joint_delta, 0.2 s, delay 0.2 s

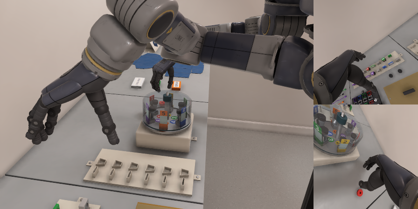R joints 81 76 -97 71 113 -59 -65, 476 -430 127, 0 1 -100, 71 70 0, 45, tips 15 16 125, 24 77 125, 6 77 126, -10 40 66, -22 39 59. L joints -22 91 67 101 -58 -102 -69, 497 343 359, 0 0 -100, -100 0 0, 96, tips 15 12 123, 21 -106 124, 4 -106 125, -13 -107 122, -28 -104 102. Torso joints 698. Base. Camera 302 710 612, 16 -88 -44, -98 -18 1

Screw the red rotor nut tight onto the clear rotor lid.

R446426513294517522400500t500500500i500500500m500500500r500500500l500500500 L500500500500500500499500 B500500500
